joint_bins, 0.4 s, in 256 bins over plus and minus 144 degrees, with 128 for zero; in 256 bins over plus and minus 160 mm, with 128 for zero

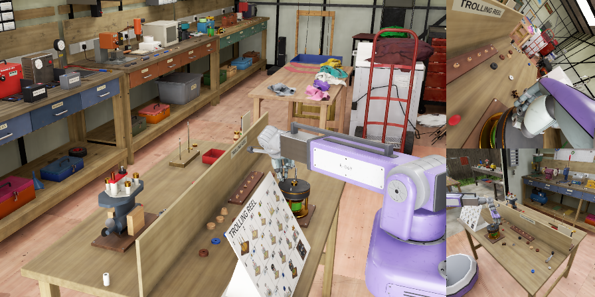R joints 36 84 118 -39 -72 63, 509 -464 144, -16 -2 -99, -7 -100 3, 13, tips 15 34 121, 24 62 122, 6 63 121, -8 28 66, -17 31 57. Torso joints 701. Base. Camera 124 1181 907, 33 -87 -36, -94 -35 0

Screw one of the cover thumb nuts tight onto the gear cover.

135 129 109 156 141 74 34 128 128 128 128 128 128 128 128 128 128 128 128 128 128 128 128 128 128 128
